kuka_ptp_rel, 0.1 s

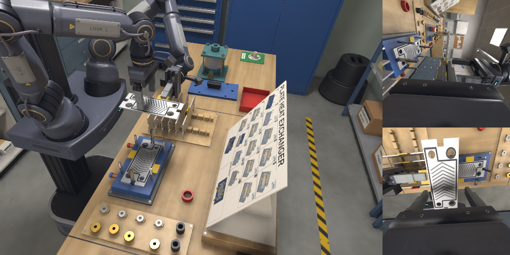R joints -7 15 26 102 -24 77 41, 379 -105 246, 0 0 -100, 0 -100 0, 92. L joints 27 48 39 112 61 47 -52, 419 -45 210, -2 -100 -3, 0 -3 100, 3. Torso joints 481. Base. Camera 669 -753 756, -15 72 -67, 97 24 4

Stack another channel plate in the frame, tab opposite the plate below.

R: PTP_REL {A1 -0.05, A2 -0.02, A3 0.03, A4 -0.05, A5 0.03, A6 0.09, A7 0.03}
L: PTP_REL {A1 0.02, A2 0.10, A3 0.02, A4 0.04, A5 0.25, A6 -0.01, A7 -0.07}
L: GRIP(0.0)
